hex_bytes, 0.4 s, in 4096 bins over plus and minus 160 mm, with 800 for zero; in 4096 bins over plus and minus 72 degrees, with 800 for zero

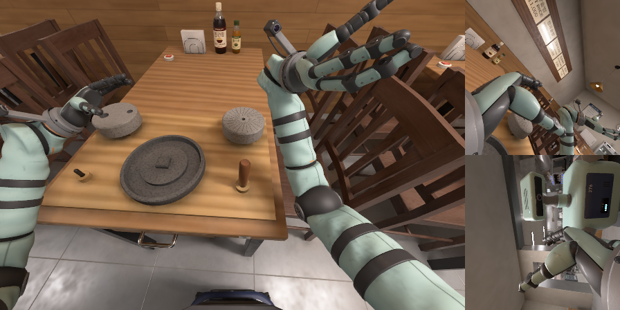R 145 37 189, 52 -77 -36, -36 18 -92, 81, tips 13 -10 103, 18 89 104, 3 90 105. L -245 177 298, 95 -25 -18, -15 15 -98, 81, tips 13 10 103, 18 -89 104, 3 -90 105. Base. Head 0 31. Camera 441, 0 78 62, 100 0 0

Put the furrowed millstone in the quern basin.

8E653475C9F19BB9800008008008008008008008008008006AA605A357BB909694000800800800800800800800800800800800800800800
